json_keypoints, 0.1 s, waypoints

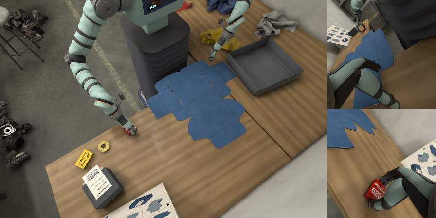R 397 -409 856, 0 0 -100, 98 22 0, 44, tips 13 8 104, 18 64 105, 3 64 105. L 274 225 888, -9 9 -99, -27 96 11, 81, tips 13 10 103, 18 -89 104, 4 -90 105. Base. Camera 790 -398 1710, -41 19 -89, 53 84 -6
{"right": {"points": [397.0, -409.5, 976.0, 366.0, -416.1, 856.0, 428.0, -402.3, 856.0], "thumb": [12.9, 7.9, 104.4], "index": [17.8, 63.7, 105.1], "middle": [3.3, 64.3, 105.2]}, "left": {"points": [285.1, 213.7, 1006.8, 260.8, 272.9, 893.5, 287.5, 176.6, 882.2], "thumb": [12.7, 10.4, 103.3], "index": [17.5, -89.2, 103.8], "middle": [3.5, -89.8, 105.2]}, "base": [0.0, 0.0, 0.000]}

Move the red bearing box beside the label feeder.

{"right": {"points": [397.7, -409.8, 977.0, 373.5, -414.9, 857.0, 421.8, -404.1, 857.0], "thumb": [13.2, 19.1, 103.6], "index": [17.6, 56.2, 104.0], "middle": [3.4, 59.6, 104.2]}, "left": {"points": [285.2, 213.7, 1006.7, 260.3, 273.0, 893.6, 287.7, 176.9, 882.0], "thumb": [12.7, 10.3, 103.3], "index": [17.8, -89.0, 104.3], "middle": [3.7, -89.3, 105.0]}, "base": [0.0, 0.4, 0.000]}
